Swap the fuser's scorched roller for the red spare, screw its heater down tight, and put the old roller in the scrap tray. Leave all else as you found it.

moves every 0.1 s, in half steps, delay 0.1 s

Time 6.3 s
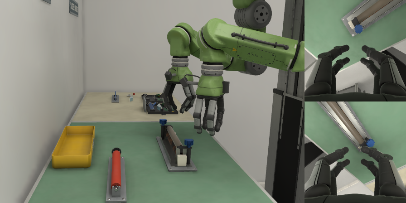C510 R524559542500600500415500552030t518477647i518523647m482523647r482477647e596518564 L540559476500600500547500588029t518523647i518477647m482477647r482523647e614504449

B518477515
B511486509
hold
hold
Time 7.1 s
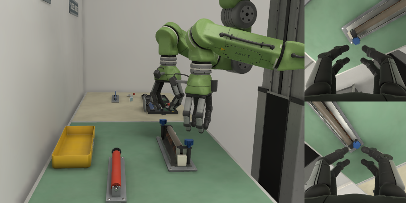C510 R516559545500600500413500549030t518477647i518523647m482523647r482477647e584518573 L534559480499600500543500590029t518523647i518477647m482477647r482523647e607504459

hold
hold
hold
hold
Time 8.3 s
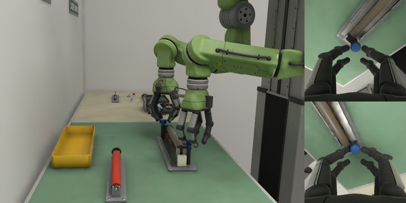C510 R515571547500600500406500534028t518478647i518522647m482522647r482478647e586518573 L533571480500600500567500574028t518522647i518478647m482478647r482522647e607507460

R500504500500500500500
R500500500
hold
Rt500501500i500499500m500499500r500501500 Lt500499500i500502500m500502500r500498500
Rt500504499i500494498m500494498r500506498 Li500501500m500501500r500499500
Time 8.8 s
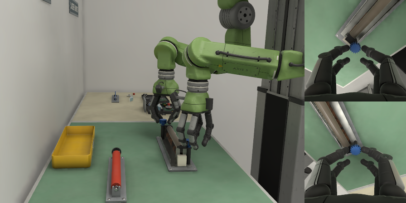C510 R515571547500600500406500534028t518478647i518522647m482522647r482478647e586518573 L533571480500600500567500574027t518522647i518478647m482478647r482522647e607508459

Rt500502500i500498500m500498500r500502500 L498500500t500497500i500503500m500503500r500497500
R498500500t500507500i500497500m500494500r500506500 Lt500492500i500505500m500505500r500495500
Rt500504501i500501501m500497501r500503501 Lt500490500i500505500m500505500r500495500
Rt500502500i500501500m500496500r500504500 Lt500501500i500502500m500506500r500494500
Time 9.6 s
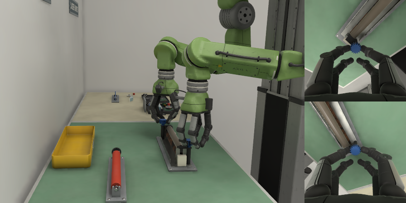C510 R514571547500600500406500534019t518483646i518519646m482510645r482490645e586518573 L533571480500600500567500574018t518517647i518483646m482494643r482506643e607508460

R500500502500496500500t500535479i500454469m500461470r500539470 L500498500500498500500t500463478i500547467m500535473r500465473
R496498502500480500500m500466474r500534474 L500498502500480500500
R494498502500460500500i500454469 L502498506500460500500
R490498501500440500500t500534480m500466475r500534475 L503498508500440502500t500465479
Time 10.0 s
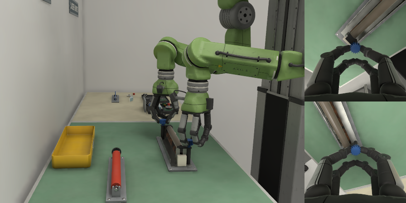C510 R514571547500600500402500519017t519485646i518518646m482505642r482495642e585518573 L533571481501600500555500583016t518516646i518483646m482495642r482505642e607508459

R488498501500426500500 L503498510500424502500m500533475
R484498499500406500500 L501498514500406500500
R482498495500392500500t500531482i500457473m500469478r500532478 L499498516500390500500t501467481i500544472m500531478r500469478
R485498491500384500500t500528485i500461477m500473482r500527482 L495498516500382500500t501472485i500537479m500525484r500476484
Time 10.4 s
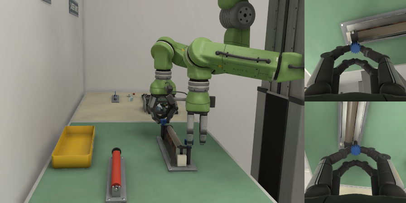C510 R511571547500600500412500453017t519485646i518518646m482505642r482495642e583519572 L534571484500600500491500600016t518516646i518484646m482495642r482505642e606510457

R487498487500384500500t499526487i500464480m500476485r500524485 L491498513500382500500t500475488i500532483m500520488r500480488
R489498483500384500500t499524488i500466482m500478487r500522487 L487498511500382500500t500478490i500529486m500517491r500483491
R493498482500382498500t500523489i500468484m500479488r500521488 L485498509500380500500t500480491i500527488m500514492r500485492
R497498480500382498500t500522490i500470485m500481489r500519489 L484498505498380500500t501481492i500525489m500513493r500487493
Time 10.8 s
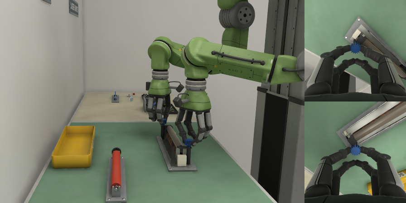C510 R509571544500600500469500405017t518485646i518518646m482505642r482495642e580519571 L532571487500600501424500565017t518516647i518483646m482495643r482505643e604512457

R501498480500384500500t500521490i500471486m500482490r500518490 L482500501498382500500t501482492i500523490m500511494r500489494
R507498482498384500500t500520491i500472487m500483491r500517491 L482500497500382500500t501483493i500522491m500510495r500490495
R511498483500384500500i500473488m500484492r500516492 L484498493500382500500t501484494i500521492m500509496r500491496
R513500485500384500500t500519492i500474489m500485492r500515492 L487500489498382500500t501485494i499520492m500508496r500492496
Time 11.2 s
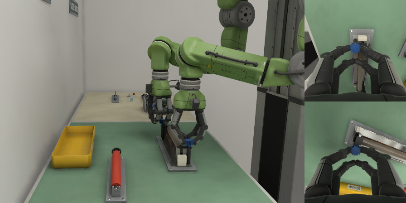C510 R509571541500600500555500416018t518485646i518518646m482505643r482495643e579518572 L528571488500600501402500482018t518516647i518483647m482494643r482505643e600515459

R517500489500384500500t500518492i500475489 L489500485498382500500i499520492
R520498493500384500500i500476490m500486493r500514493 L491500483500382500500t500487495i499518493m500506497r500494497
R520498495500384500500t500517493i500477490m500487494r500513494 L495500482500382500500i499517494m500505498r500495498
R520500499500382500500m500488494r500512494 L499500480498380500500t500488496i499516494m500504498r500496498
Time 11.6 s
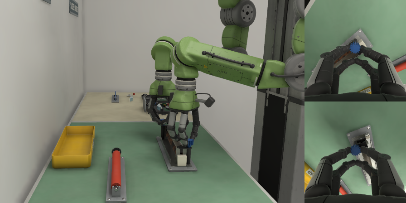C510 R512571538500600500600500500018t519484646i518518646m482505643r482495643e580516574 L525571485500600501461501408018t518516647i518482647m482494643r482506643e598517461

R520500505500384500500t500516493i500478491 L503500480498382498500i499516494
R519498509500384500500i500479491m500489494r500511494e515496509 L507500480500382498500t501489496i499515494m500504498r500496498e502500504
R517500511500382500500t500515494i500480492m500490495r500510495 L511500481500382500500t501490496i499514495m500503499r500497499e514500503
R513500515500384500500 L515500485500382500500t501491496i499513495m500501499r500499499
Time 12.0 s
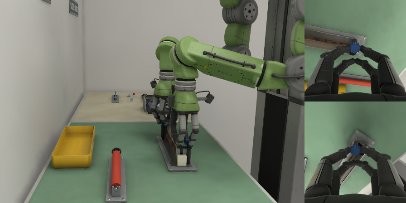C510 R516571539500600500572500570018t519484646i518518646m482505643r482494643e583515576 L525571481500600500536500407018t518516647i518482647m482494643r482506643e598517462

R511498519500384500500 L517500487500382500500t500491497i499512496m500501500r500499500
R507500518500384500500 L519500491500382500500i499512496m500501500r500499500
R501500520502384500500t500512496i500485495m500493497r500507497 L518500495500382500500t500493497i499510496m500502499r500498499
R497500520502382500500t500504499i500495499m500497499r500503499 L520500499500384498500t500498499i500504499m500501499r500499499
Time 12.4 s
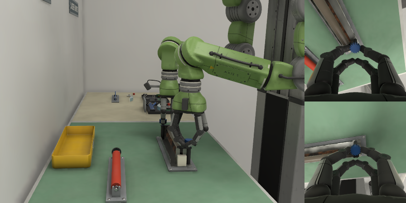C510 R517571543500600500481500598018t519484647i518518646m482506643r482494643e587512576 L528571479499600500598501481019t518517647i518482647m482493644r482507644e603517462

R495500518500392500500t500499500i500501500m500501500r500499500 L518500501500392498500t500501500i500499500m500500499r500500499
R495500510500432500500i500501500m500501500r500499500 L510500503500432500500t500501500i500499500m500498500r500502500
R498500504t500498500i500502500m500502500r500498500 L504500502500476500500t500502500i500498500m500498500r500502500
R500500502500496500500t500498500i500502500m500502500r500498500 Lt500502500i500498500m500497501r500503501
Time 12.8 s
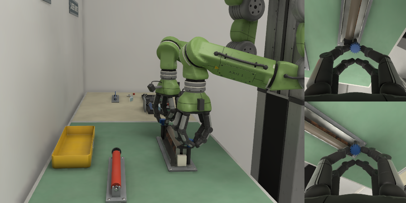C510 R516571546500600500434500575023t519482647i518520647m482508644r482492644e587511575 L531571479500600500595500532023t518519647i518480647m482492643r482508643e605517461

Rt500496500i500504500m500504500r500496500 Lt500504500i500496500m500493501r500507501
Ri500502500m500503500r500497500 Lt501502500i500498500m500491502r500509502
Rt500499499i500500499m500508501r500493501 Lt501501499i500500499m500491502r500509502
Ri500498499m500508502r500492502
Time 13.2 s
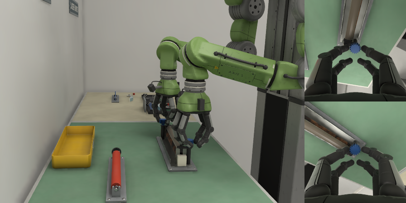C510 R516571546500600500434500575029t519478647i518523647m482512644r482488644e588511575 L531571479500600500595500532028t519521647i518477647m482483645r482517645e605517461

R500498498i500498500m500508502r500492502 Lm500496501r500504501
Rr500494502 Li500501500
Rm500503501
Rm500502501 L502498498
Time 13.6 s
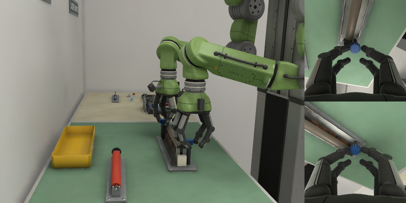C510 R516571546500600500434500575026t519479646i518521647m482519646r482480646e587511575 L531571479500600500595500532026t519521646i518479646m482480646r482520646e605517461

hold
L500500500
R502500496500526500500 L496500500500526500500
R505500490500570500500 L488500499500574500500
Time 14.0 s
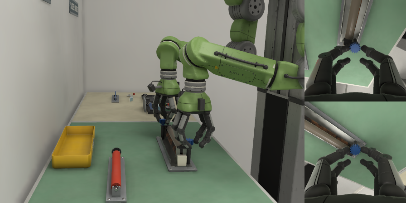C510 R517571545500600500440500580026t519479646i518521647m482521647r482480646e587511575 L531571479500600500597500525026t519521646i518479647m482480646r482520646e605517461

R505500486500600500500 L482500501500606500500
R505500484500610500500 L482500503500616500500
R501500484500614500500 L484500507500618502500
R497500484500614500500 L487500511500620502500
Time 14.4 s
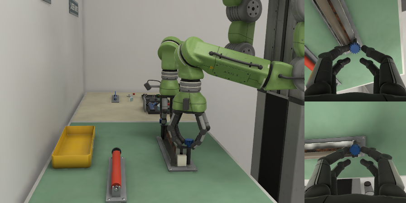C510 R517571542500600500516500599026t519479646i518521647m482521647r482480647e586513576 L527571479500600500583500444026t519521646i518479647m482480646r482520646e601518462

R493500484500612500500 L489498513500620500500
R491498485500612500500 L491498515500618500500
R489498489500612500500 L495500516500618500500
R487500491500612500500 L501500518500618500500
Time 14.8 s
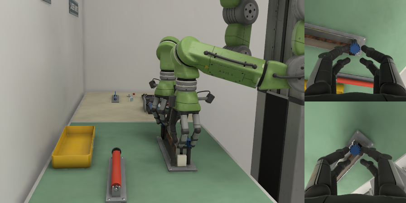C510 R515571539500600500585500553026t519479646i518521647m482521647r482480647e582515575 L525571483500600500508500400026t519521646i518479647m482480646r482520646e598517462

R484500495500612500500 L505500518500618500500
R484500499500614500500 L509500517500618500500
R486500501500612500500 L513500513500618500500
R484498505500612500500 L515498511500618500500
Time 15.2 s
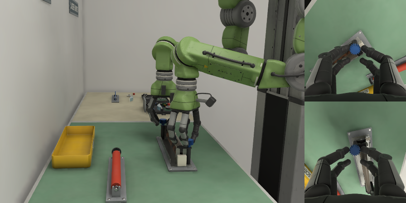C510 R512571538500600500596500471026t519479646i518521647m482521647r482480647e579517573 L527571486500600500427500432026t519521646i518479647m482480646r482520646e598516460

R485498509500612500500 L515498509500618500500
R489500511500612500500 L518500505500618500500
R491500513502612500500 L518500501500618500500
R495500516502612500500 L518500497502618500500
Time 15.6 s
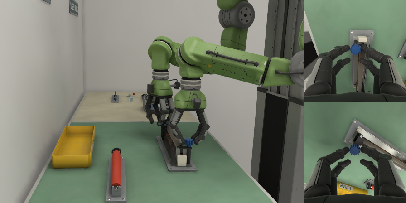C510 R509571540500600500551500414026t519479646i518521647m482521647r482480647e578519572 L530571487500600499400500503026t519521646i518479647m482480646r482520646e600514459

R499500516500612500500 L518500493502618500500
R501498518500612502500 L515500489500618500500
R505500516500612500500 L513500487500618500500
R509500515500612500500 L509500485500618500500
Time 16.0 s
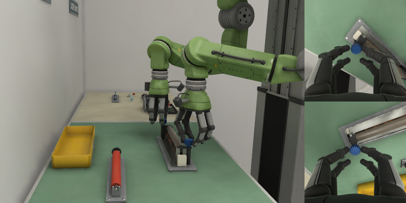C510 R509571544500600500469500405026t519479646i518521647m482521647r482480647e579519571 L533571486500600500440500580026t519522646i518479647m482480646r482520646e604511457

R511500513500612500500 L505498482500618500500
R513500511500612500500 L501498482500618500500
R515498509500612500500t500504500i500495500m500495500r500505500 L497500484500618500500t500495500i500505500m500504501r500496501
R518500505500612500500 L493500484500618502500
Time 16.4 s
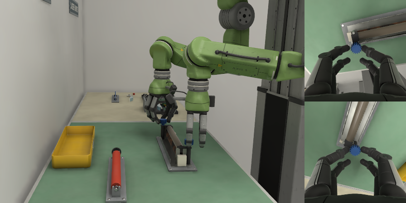C510 R511571547500600500408500461026t519479646i518521647m482520647r482480647e583519572 L534571482500600500524500597026t519521646i518479647m482480646r482520646e606508458

R514500503500584500500t500504500i500495500m500495500r500505500 L493500488500590502500t500495500i500505500m500504500r500496500
R506500500500538500500i500500499m500497500r500503500 L498500494500540500500t500495498i500507497m500507497r500493497
R498500500500482500500t500510496i500484493m500486494r500514494 L502500502500482500500t500485493i500522490m500521490r500479490
R490500497500428500500t500520491i500470485m500473486r500527486 L507500509500428500500t499476488i500534482m500531483r500469483
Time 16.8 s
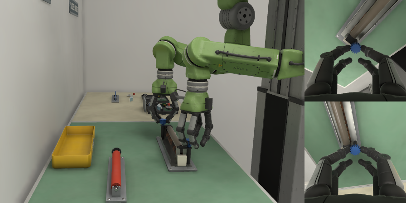C510 R513571547500600500400500501020t519483646i518519647m482512646r482488646e585519572 L533571480500600500563500577019t519518646i518483646m482490644r482510644e607507459

R484500495500396500500t499526486i500460477m500466478r500534478 L507498514500396500500t499479490i500529485m500521489r500479489
R485498491500384500500m500474483r500526483 L505498516500384500500t500484493i500523489m500511495r500489495
R487498489500382500500t500527486i500461477m500474483 L501498518500382500500t500481492i500526487m500514493r500486493
R489498485500382500500r500526484 L497498516500382500500t500478490i500530484m500518490r500482490
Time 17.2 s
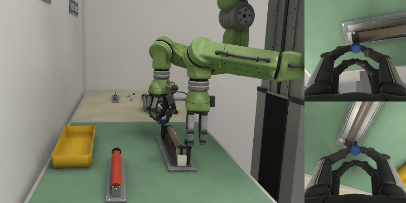C510 R510571546500600500424500435017t518484646i518517646m482505642r482495642e582519572 L534571483500600500497500600017t518518646i518484646m482494642r482505642e607508458

R493498484500380500500 L493498516500380500500t500476488i500533482m500521488r500479488
R497498482500380500500 L489498513500380500500t501473486i500536479m500524485r500476485
R501498480500382500500 L485498509500382500500
R505498480500382500500 L484498505500382502500
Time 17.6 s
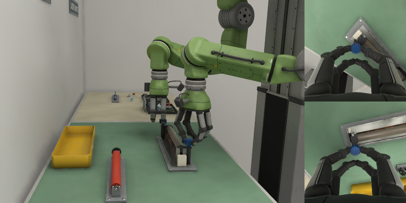C510 R508571543500600500504500400017t519484646i518517646m482505642r482495642e579519571 L532571487500600500420500560017t518517646i518484646m482495642r482505642e603512457

R509498483500382500500 L482498501500382502500
R513498485500382500500 L482498497500380500500
R517498487500382500500 L483498491500380500500
R519498491500382500500 L485498487498380500500
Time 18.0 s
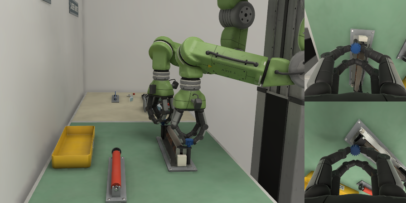C510 R510571539500600500586500450017t519484646i518517646m482505642r482495642e579518573 L528571488500600501406500465017t519517646i518484646m482495642r482505642e599515459

R520498495500382500500 L487498483498380500500
R520498499500382500500 L491498481500382500500
R520498503500382500500 L495498480500382500500
R520498507500380500500 L499498478498380500500
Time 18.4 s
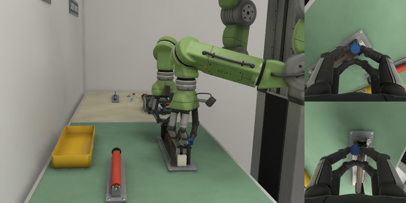C510 R514571539500600500593500536017t519484646i518517646m482505642r482495642e582515575 L525571485500600501469501405017t519517646i518484646m482495642r482505642e598517461

R517498511500382500500 L503498478498382500500
R513498513500382500500 L507498478500382500500
R511498517500382500500 L511498481500380498500
R507498518500382500500 L515498483500382498500
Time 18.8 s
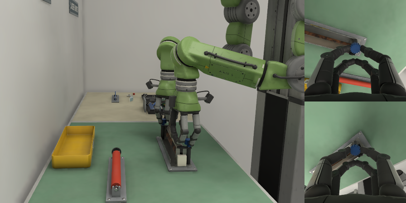C510 R517571541501600500530500595017t519484646i518517646m482505642r482495642e585513576 L525571481500600500555500417017t519517646i518484646m482495642r482505642e600518462

R503498518500382502500 L519498485500382500500
R499498518500382502500 L521498489500382500500
R495498516500382500500t500514494i500479491m500486493r500514493 L520498495500382498500t500487494i500520491m500513493r500487493
R491498513500382500500t499500500i500499500m500499500r500501500e499498490 L522498499500382498500t499500500i500501500m500501500r500499500e506498498
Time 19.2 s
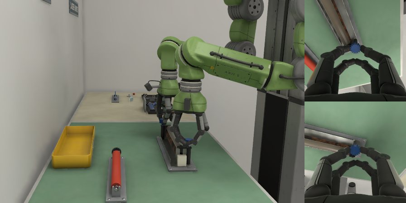C510 R516571545500600500444500583017t519484646i518517646m482505642r482495642e587510575 L529571479500600500600500491017t519517646i518484646m482495642r482505642e603518462

R491498509500408500500t500499500i500501500m500501500r500499500 L518498501500410500500t500501500i500499500m500499500r500501500e512494495
R496498506500454500500t500498500i500501500m500501500r500499500 L508498501500456500500t500501500i500499500m500499500r500501500
R500500502i500501499m500501499r500499499 Lt500501500i500499500m500499500r500501500
Rt500498500i500501500m500502500r500498500 Lt500502500m500499500r500501500
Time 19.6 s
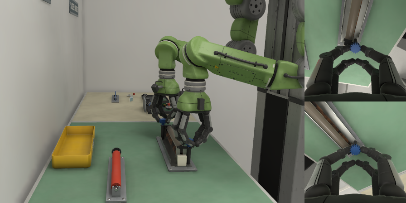C510 R515571547500600500415500553023t519481646i518520646m482508643r482493643e587510574 L531571479500600500595500532022t519519646i518481647m482493643r482507643e605517461

Ri500501500 Li500499500
R504500496500528500500t500499500m500501500r500499500 L496500500500526500500
R509500493502574502500t500501500m500503501r500496501 L490500499500574500500t500499500
R511500489502606502500t500501500m500507502r500493502 L484500501500608500500m500495501r500505501
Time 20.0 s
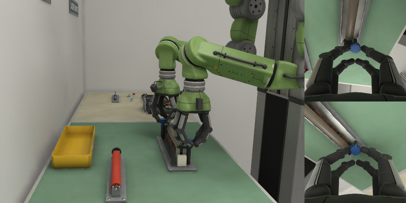C510 R516571546500600500432500573024t519480646i518520646m482509643r482491643e587510575 L530571479500600500600500507025t519520646i518480647m482492643r482508643e604517461

R509498485500618500500r500493502 L482500503500618500500m500492502r500508502
R503498482498618500500t500499500m500506502r500493502 L484500507500618500500
R501500482500618500500m500504501 L485500511500618500500
R497500482500618500500 L489498513500618500500
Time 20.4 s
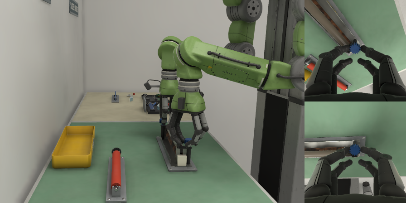C510 R517571542500600500513500599025t519480646i518520646m482517645r482483645e586513576 L526571480500600500568500427024t519519646i518479647m482485644r482515644e600517462

R493500484500620500500 L493498516500618500500
R491500485500620500500m500502501r500498501 L497500516500618500500t500501500m500497501r500503501
R487498489500618502500m500503501r500497501 L501500518500618500500
R484498493500618502500 L503498518500618500500
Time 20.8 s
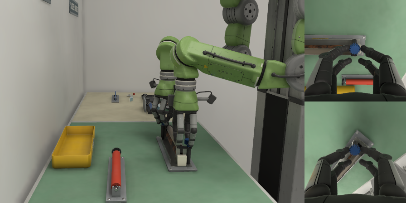C510 R515571539500600500586500551025t519480646i518520646m482519646r482481646e582515575 L525571484500600500486500401025t519520646i518479647m482483645r482517645e598517461

R484500495500618500500 L507500516500618500500
R484500499500618500500 L511500513502618500500m500498501r500502501
R484500503500618500500 L515500511502620500500
R484500507500618500500 L517500509500618500500m500498501r500502501
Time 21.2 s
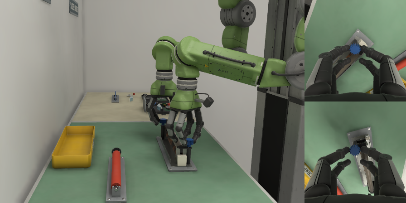C510 R512571539500600500597500476025t519480646i518520646m482520646r482480646e580517574 L527571487500600500420500440025t519520646i518479647m482481646r482519646e598515460

R485498509500618500500 L518498505500618500500
R489498513500618500500 L518498501500618500500
R493500516500618502500e498502496 L518500497500618500500r500501500e517496491
R497500518500618502500e506502496 L518500493500618500500m500499500
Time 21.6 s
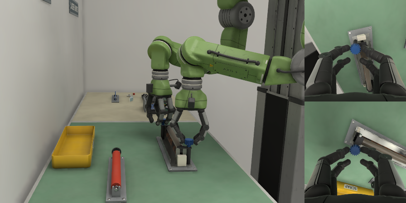C510 R509571541500600500542500409025t519480646i518520646m482520646r482479646e578518572 L530571488500600500403500525025t519520646i518479647m482480646r482520646e601513458

R501500518500618500500 L517500489500618500500
R505498518500618500500 L513500487500618500500
R507500516500618500500 L509500485500618500500
R511500515500618500500 L505500482500618500500
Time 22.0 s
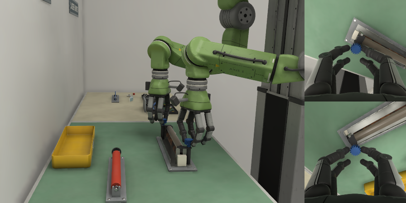C510 R509571545500600500455500411025t519480646i518521646m482520646r482479646e580519571 L533571485500600500459500591025t519521646i518479647m482479646r482521646e604511457

R513500511500618500500 L501500482500618500500
R515500509500618500500t499504500i500495500m500496500r500504500 L497498482500618500500t500501500i500505499m500505500r500496500
R518500505500618500500 L493498484500618500500i500505500
R516500503500590500500i500495500m500496500r500505500 L493500488500590500500i500505500r500496500
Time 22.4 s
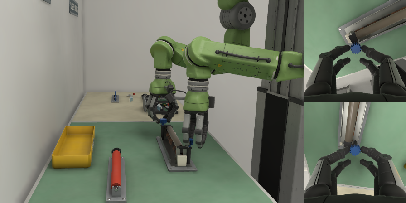C510 R512571547500600500401500490021t518482646i518519647m482518646r482482646e584519572 L533571481500600500555500584023t519521646i518482646m482482646r482518646e607508459

R506500500500542500500t501500500i500498499m500499500r500501500 L496500496500542500500i500501500m500501500
R498500500500484500500t500510496i500483493m500486494r500514494 L504500504500482500500t500493498i500510496m500509497r500491497
R490500499500428500500t500520491i500469485m500473486r500527486 L507500511500428500500t500483493i500524488m500523489r500477489
R486498497500396500500t500527486i500461477m500466479r500534479 L507500514500396500500t500475488i500536479m500534480r500467480
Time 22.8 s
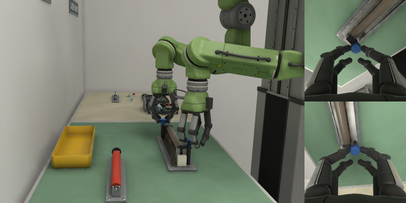C510 R513571547500600500400500494019t518483646i518518646m482510643r482490644e585519572 L533571481500600500557500582019t519519646i518484646m482488645r482512645e607508459

R484498493500384500500m500476485r500524485 L505498518500384500500t500475488i500537478r500473483
R487498489500380500500t500527486i500461477m500476485r500525485 L501498518500382500500t500474488i500537478m500525484r500475485
R489498485500380500500 L497498518500382500500m500525485
R493498484500382500500 L493498516500382502500
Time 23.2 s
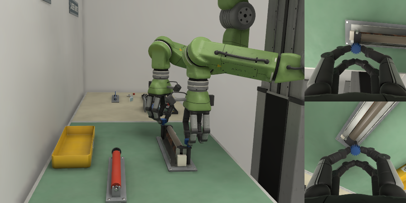C510 R509571546500600500441500419017t518484646i518517646m482505641r482495641e581519571 L534571484500600500475500597017t518518645i518485646m482495641r482505641e606510458

R497498482500382500500 L487498515500382502500
R501498482500382500500 L485498511500382500500
R505498482500382500500 L484498507500382500500
R509498483500382500500 L482498503500380500500
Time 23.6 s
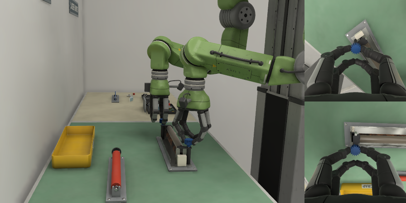C510 R508571542500600500526500403017t518484646i518517646m482505641r482495642e579519571 L531571488500600500409500541017t518518645i518485646m482495642r482505642e603513457

R513498485500382500500 L480498499500380500500
R517498489500382500500 L480498493500382500500
R519498491502380500500 L483498489498382500500
R520498495502382500500 L485498485498382500500
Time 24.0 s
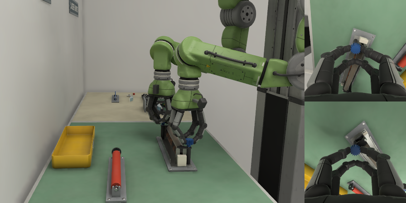C510 R511571539500600500591500459017t518484646i518517646m482505641r482495642e579517573 L527571488500600501411501455017t518517645i518484646m482495642r482505642e599516460

R520498499500382498500 L489498483498380502500
R520498505500382498500 L493498480500380502500
R519498509500380500500e517494511 L497498478500380500500e504500504
R517498511500382502500 L501498478500382500500e504498506
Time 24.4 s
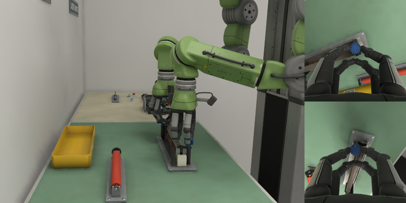C510 R515571539500600500583500556017t518484646i518517646m482505641r482495642e582515575 L525571484500600501492501400017t518517645i518484646m482495642r482505642e598517462

R515498515500382500500 L505498480498382500500e508500505
R511498519500382500500 L509498481498382500500e510502503
R507498518500382500500 L513498483500382500500
R503498520502382500500 L517498485500380500500
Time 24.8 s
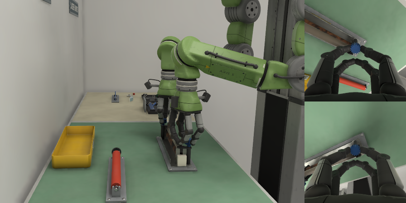C510 R517571542500600500508500600017t518484646i518517646m482505641r482495642e586512576 L526571480500600500572500431017t518517645i518484646m482495642r482505642e600518462

R499498520500382502500 L519498489500382500500
R493498518500382502500t500514494i500479491m500487493r500513493 L520498493500382500500t500487495i500521491m500513493r500487493
R489498515500382500500t500501500i500499500m500499500r500501500 L520498497500382498500t499500500i500501500m500501500r500499500
R491498511502408500500t500499500i500501500m500501500r500499500 L516498501500408498500t500501500i500499500m500499500r500501500
